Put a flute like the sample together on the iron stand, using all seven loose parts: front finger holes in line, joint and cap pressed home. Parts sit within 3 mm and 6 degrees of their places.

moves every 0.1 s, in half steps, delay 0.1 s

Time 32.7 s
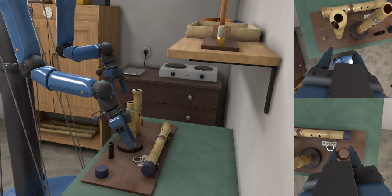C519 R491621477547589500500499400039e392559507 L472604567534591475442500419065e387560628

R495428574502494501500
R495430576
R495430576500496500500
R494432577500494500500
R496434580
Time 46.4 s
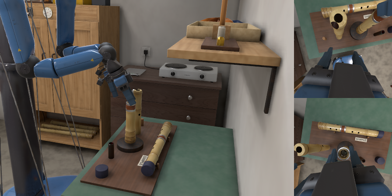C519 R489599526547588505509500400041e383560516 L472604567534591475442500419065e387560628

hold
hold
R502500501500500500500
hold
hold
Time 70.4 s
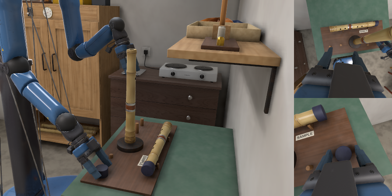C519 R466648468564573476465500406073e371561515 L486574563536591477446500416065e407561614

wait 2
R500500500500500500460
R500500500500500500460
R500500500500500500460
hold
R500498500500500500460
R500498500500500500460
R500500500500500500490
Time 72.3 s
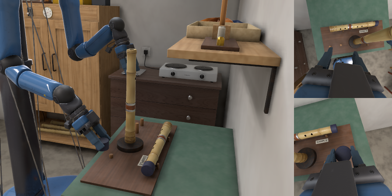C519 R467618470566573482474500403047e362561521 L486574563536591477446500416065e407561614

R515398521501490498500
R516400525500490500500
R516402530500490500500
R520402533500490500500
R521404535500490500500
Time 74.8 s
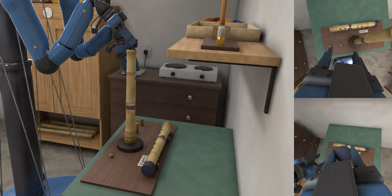C519 R489535526568573506509500400047e402556518 L486574563536591477446500416065e407561614

hold
hold
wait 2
R500502500
R500506500
R500508500
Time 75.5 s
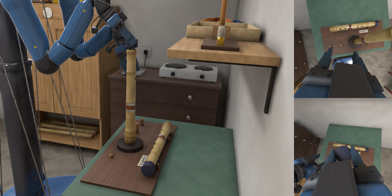C519 R489535526568573506509500400047e402556518 L486574563536591477446500416065e407561614

R498508499
R498510499
R500510500
R500510500
R500510500
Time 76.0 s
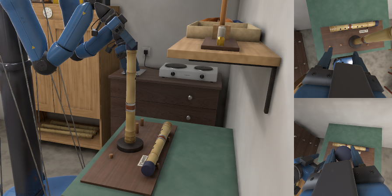C519 R489537526568573506509500400047e399557518 L486574563536591477446500416065e407561614

R500510500
R498510499
R498510499
R500508500
R499508502
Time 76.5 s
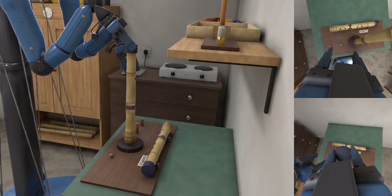C519 R489540526568573506509500400047e397558518 L486574563536591477446500416065e407561614

R499510502
R500510500
R500510500
R498510499
R498510499
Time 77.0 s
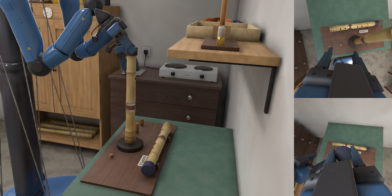C519 R489543526568573506509500400047e394558517 L486574563536591477446500416065e407561614

R500510500
R500516500
R500520500
R500522500
R500528500
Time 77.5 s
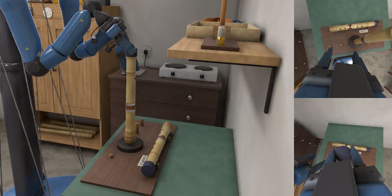C519 R489544526570571506509500400047e392559517 L486574564536590477446500416065e407561614

R502502499499500502500
R502502499501500504500
R504502499
hold
hold
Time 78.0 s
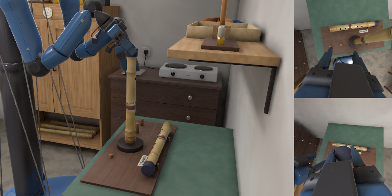C519 R490544526569572506509500400047e393559517 L487574563536591477446500416065e407561614

hold
hold
R500500500499500504500
R500498500
R500492500
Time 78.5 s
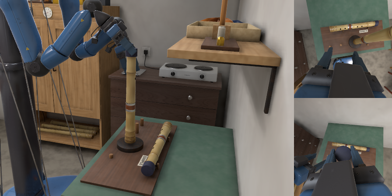C519 R489544526569572506509500400047e393559517 L486574563536591477446500416065e407561614

R498490499
R498488501
hold
hold
hold
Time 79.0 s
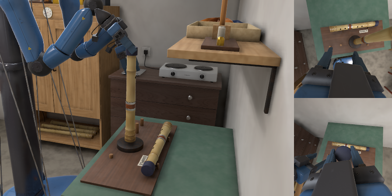C519 R489543526568573506509500400047e395558518 L486574563536591477446500416065e407561614

R501500498502498499500
R501502498
R500502500501500498500
R499502502
hold
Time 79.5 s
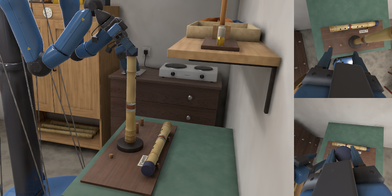C519 R490543526568573507509500400047e394558517 L487574563536591477446500416065e407561614

R498498499
R498496499
R498496499501500498500
R500498500501500498526
hold
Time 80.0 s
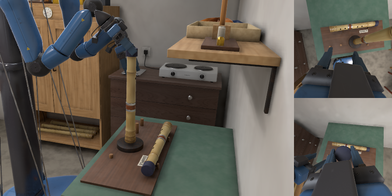C519 R490544526569572507509500400047e393559517 L487574563536591477446500416065e407561614

hold
hold
hold
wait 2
R498498501
hold
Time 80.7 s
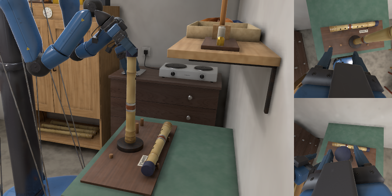C519 R490543526569572507509500400073e393559517 L486574563536591477446500416065e407561614

hold
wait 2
R485512500499500502500
R470526497498500506500
R453538497500500506500
R440548497500500506500
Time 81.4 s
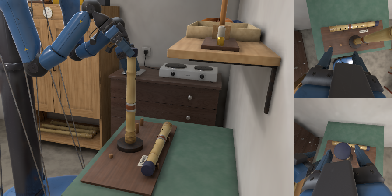C519 R486546526568573506509500400073e390559517 L487574563536591477446500416065e407561614

R433558493500500508500
R434562489500500508500
R448564485498500506500
R462562479498500506500
R468552468500500508500
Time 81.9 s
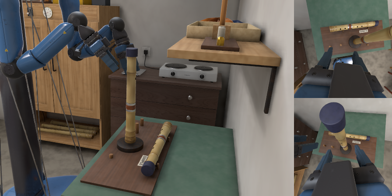C519 R470562523563577506509500400073e367561515 L486574563536591477446500416065e407561614

R470540460500500508500
R467524461498500506500
R464510465499500504500
R470504475499500504500
R479502486
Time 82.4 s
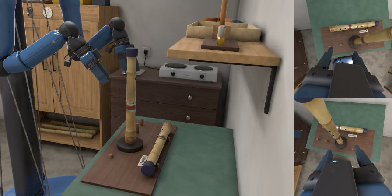C519 R461572513558581506510500400073e355560517 L487574563536591477446500416065e407561614

R490502493
hold
hold
hold
hold
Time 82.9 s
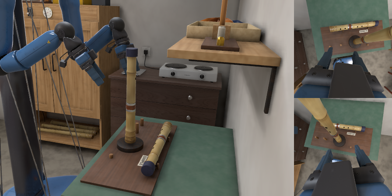C519 R458572511557582505510500400073e353559518 L486574563536591477446500416065e407561614

hold
hold
hold
hold
hold
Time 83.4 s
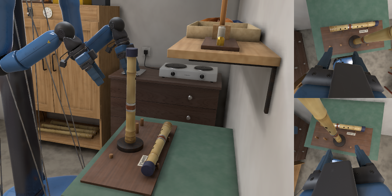C519 R458572511557582505510500400073e353559518 L486574563536591477446500416065e407561614

hold
hold
hold
hold
hold
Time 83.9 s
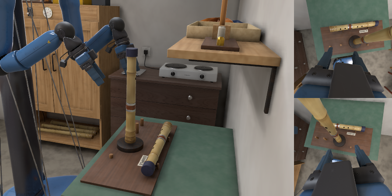C519 R458572511557582505510500400073e353559518 L486574563536591477446500416065e407561614

done
